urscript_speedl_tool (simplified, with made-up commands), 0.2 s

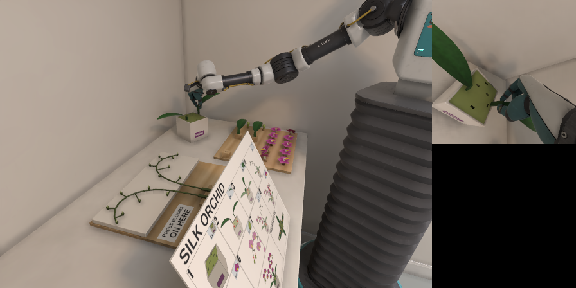R -79 378 1127, 20 94 27, -70 -5 71, 0, tips 15 36 124, 16 58 126, 6 45 63, -10 43 56, -22 41 51. Base. Camera 1333, 1 46 89, 100 -2 0

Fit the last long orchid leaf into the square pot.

speedl(in_tool([0.002, -0.017, 0.010, 0.10, 0.17, -0.03]), a=5)
rq_move(255)
set_thumb([0.000, 0.000, 0.000])
set_index([0.000, 0.000, 0.000])
set_middle([0.000, 0.000, 0.000])
set_ring([0.000, 0.000, 0.000])
set_little([0.000, 0.000, 0.000])
set_base([0.000, 0.000, 0.00])
